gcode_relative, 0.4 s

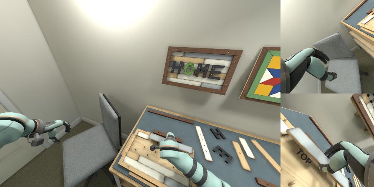R 460 -174 67, 18 -18 -97, 90 -38 23, 30, tips 13 17 104, 18 59 106, 3 59 105. L 410 369 206, 0 0 -100, -98 17 0, 42, tips 13 -12 105, 18 -67 105, 4 -67 105. Base. Head 0 27. Camera 134 1 621, 84 0 -54, 0 -100 0

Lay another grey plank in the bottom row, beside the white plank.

T1 G91 G1 X-1.9 Y0.2 Z-0.9 A0.0 B-0.3 C0.1 S14.6
T2 G91 G1 X0.3 Y0.1 Z-0.2 A0.0 B0.0 C0.0 S42.1
